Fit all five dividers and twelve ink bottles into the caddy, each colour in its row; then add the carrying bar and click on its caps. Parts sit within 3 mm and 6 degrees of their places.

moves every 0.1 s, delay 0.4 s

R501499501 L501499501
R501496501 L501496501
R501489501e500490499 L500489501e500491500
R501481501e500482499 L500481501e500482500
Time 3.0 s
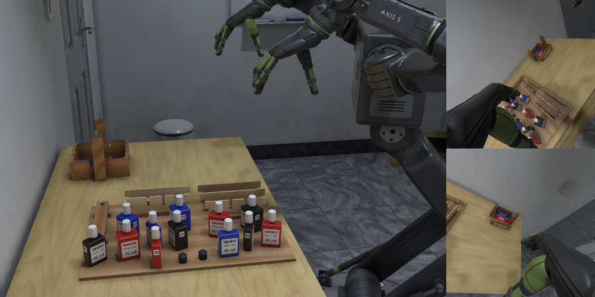C522 R512568600501600500402501519096t515488623i521606624m504606625r487607622l472604602e551532671 L534571514501600500598499481096t515512623i521394624m504394625r487393622l472396602e615547467

R500477501e500478499 L500476502e500479500
R500478502e500479499 L501477502e499480500
R501482501e499481499 L501482501e502481500
R501490501e498488500 L501490501e503487500
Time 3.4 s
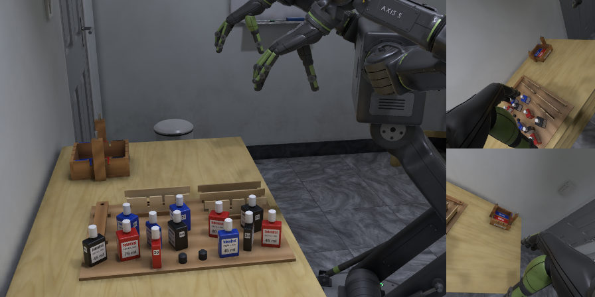C522 R512564600501600500402501519096t515488623i521606624m504606625r487607622l472604602e551530671 L534567514501600500598499481096t515512623i521394624m504394625r487393622l472396602e615546467

hold
hold
hold
hold
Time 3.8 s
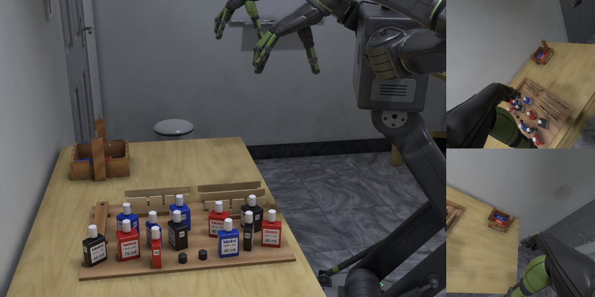C522 R512556600501600500402501519096t515488623i521606624m504606625r487607622l472604602e551521671 L534559514501600500598499481096t515512623i521394624m504394625r487393622l472396602e615537467

hold
hold
Li501500500r500513502l500503502
Li502500500m501500500r501546492l502524507
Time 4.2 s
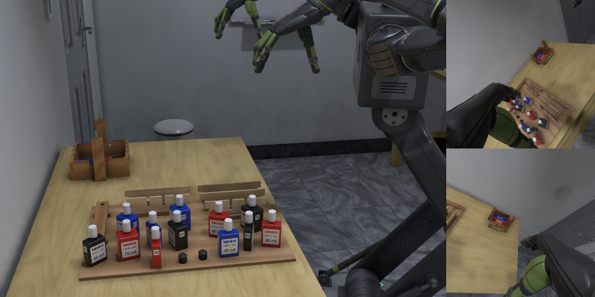C522 R512556600501600500402501519096t515488623i521606624m504606625r487607622l472604602e551520671 L534559514501600500598499481096t515512623i521394624m504394625r487393622l472396602e615536467

Lm502500500r502562468l506556494
Li502500500r502551450l507562465
Lr501522456l505540454
Lr501505477l502511463
Ll500500487
Lr501500498l501500497
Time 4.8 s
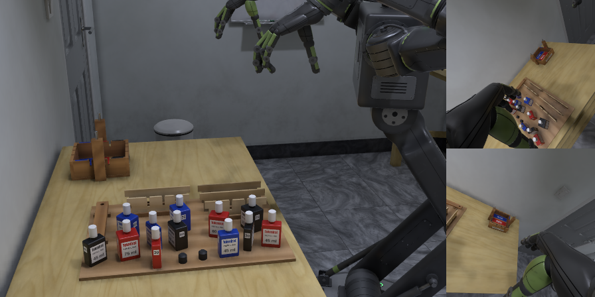C522 R512556600501600500402501519096t515488623i521606624m504606625r487607622l472604602e551520671 L534559514501600500598499481096t515512623i523395624m505394625r488437614l474422609e615535467

Lr500500498l500500498 B504496493
Lr500500498l501500498 B512487477
Lr500500498 B521476460
Lr500500498l500499499 B527470450
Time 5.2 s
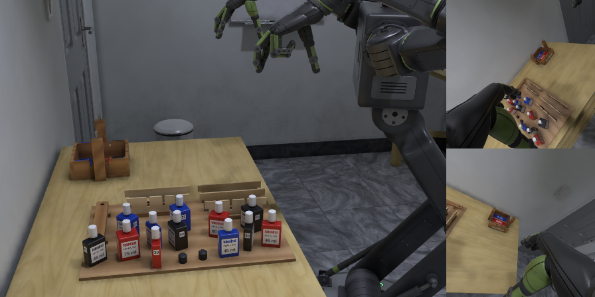C522 R512556600501600500402501519096t515488623i521606624m504606625r487607622l472604602e551520671 L534559514501600500598499481096t515512623i524395624m506394625r490460570l479462562e615535467

B527470451
B522476460
B512487478
hold
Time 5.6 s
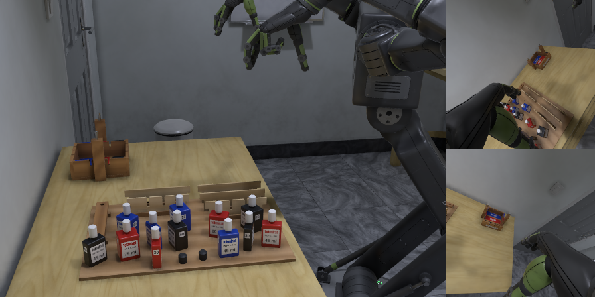C522 R509555616500600501404500527096t515488623i521606624m504606625r487607622l472604602e554520689 L524559528500600501596500473096t515512623i524395624m506394625r490460568l479462560e595535478

hold
hold
hold
hold
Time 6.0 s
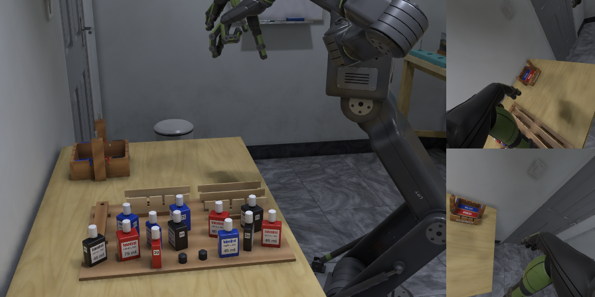C522 R504557641501600499407502536096t515488623i521606624m504606625r487607622l472604602e556520700 L509559552502600499593498463096t515512623i524395624m506394625r490460567l479461560e583536488

hold
hold
hold
hold
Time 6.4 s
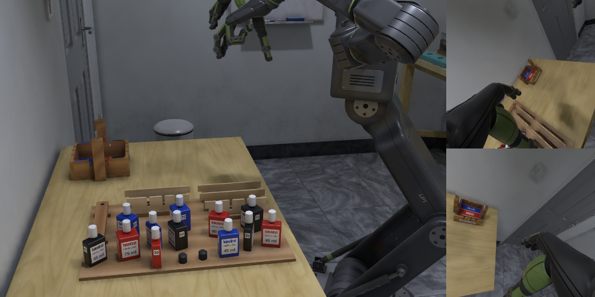C522 R506556635500600501407500536096t515488623i521606624m504606625r487607622l472604602e556520699 L512559547501600500593499464096t515512623i524395624m506394625r490460567l479461560e583536487

hold
L500499502
L498499501500501500500
L494498497501503499500
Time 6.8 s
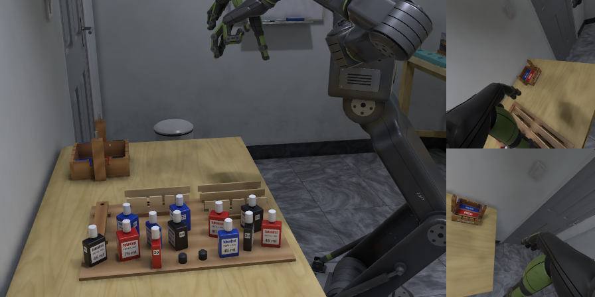C522 R505556637501600500407501536096t515488623i521606624m504606625r487607622l472604602e556520700 L511559549501600500593499463096t515512623i524395624m506394625r490460567l479461560e583536487

L490498492501506498500
L485499489502508498500e487511497
L480501486502509499500e484514497
L477503483502511498500e479515498
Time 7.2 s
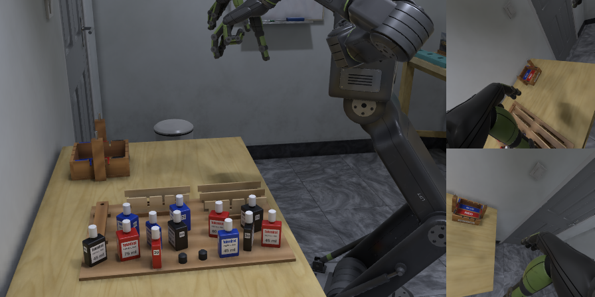C522 R505556638501600500407501536096t515488623i521606624m504606625r487607622l472604602e556520700 L510559548501600500593499463096t515512623i524395624m506394625r490460567l479461560e582536487

L474507482502513498500e477515499
L470512481502515499500e476515500
L468517480502516499500e472515502
L467521480502517499500e472515503
